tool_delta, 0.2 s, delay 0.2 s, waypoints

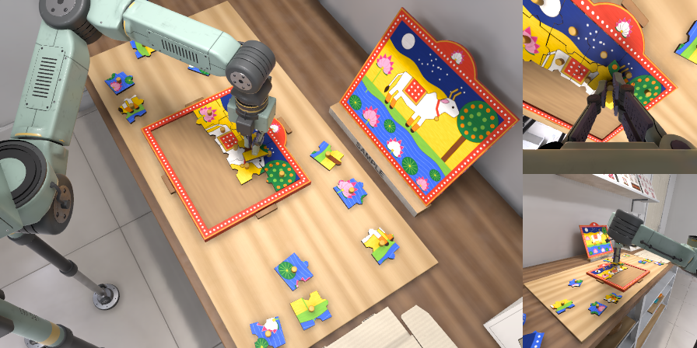R -18 866 546, 0 100 1, 94 0 -35, 9. Base. Camera 1764, 0 88 47, 100 0 0

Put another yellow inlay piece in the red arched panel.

R429538508500499484491 B499500500
